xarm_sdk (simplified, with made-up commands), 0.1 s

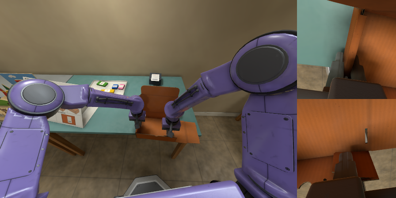R 374 -161 55, -13 3 -99, -19 -98 0, 0. L 470 16 43, 0 0 -100, -21 -98 0, 14. Base. Camera 129 -10 638, 68 -8 -72, -12 -99 0
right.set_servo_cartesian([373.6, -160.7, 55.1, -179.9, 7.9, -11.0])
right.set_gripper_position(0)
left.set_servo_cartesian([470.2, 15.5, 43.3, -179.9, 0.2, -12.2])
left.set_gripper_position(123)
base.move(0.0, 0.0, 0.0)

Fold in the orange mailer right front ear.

right.set_servo_cartesian([385.5, -172.2, 70.0, -179.8, 8.0, -11.0])
right.set_gripper_position(2)
left.set_servo_cartesian([470.7, 15.2, 41.2, -179.9, -0.1, -11.6])
left.set_gripper_position(74)
